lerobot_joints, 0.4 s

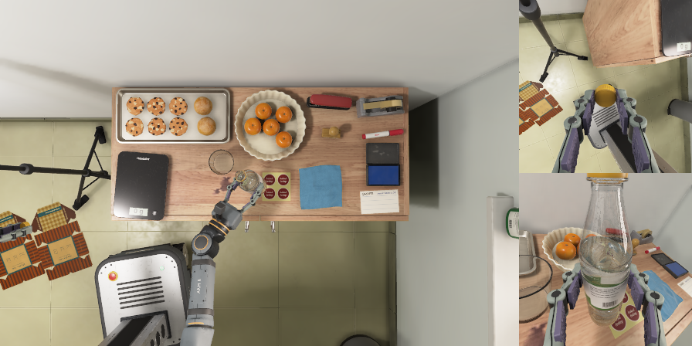R joints -14 34 74 -67 -34 -80, 466 -601 914, 69 -67 -26, -61 -74 28, 57. L joints -2 -4 102 20 -92 163, 442 103 913, 12 -41 -90, -34 -87 35, 30. Torso joints 868. Camera 460 -630 2117, 3 0 -100, -16 -99 0
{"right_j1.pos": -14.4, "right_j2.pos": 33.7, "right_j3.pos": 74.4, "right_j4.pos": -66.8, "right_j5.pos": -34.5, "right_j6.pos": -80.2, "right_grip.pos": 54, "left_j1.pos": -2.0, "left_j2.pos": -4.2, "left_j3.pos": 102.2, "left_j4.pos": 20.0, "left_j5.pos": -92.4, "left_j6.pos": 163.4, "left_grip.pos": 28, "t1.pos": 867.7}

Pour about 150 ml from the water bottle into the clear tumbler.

{"right_j1.pos": -10.0, "right_j2.pos": 30.7, "right_j3.pos": 68.0, "right_j4.pos": -72.3, "right_j5.pos": -38.4, "right_j6.pos": -96.6, "right_grip.pos": 52, "left_j1.pos": -2.1, "left_j2.pos": -4.2, "left_j3.pos": 102.3, "left_j4.pos": 20.1, "left_j5.pos": -92.4, "left_j6.pos": 163.4, "left_grip.pos": 17, "t1.pos": 867.9}
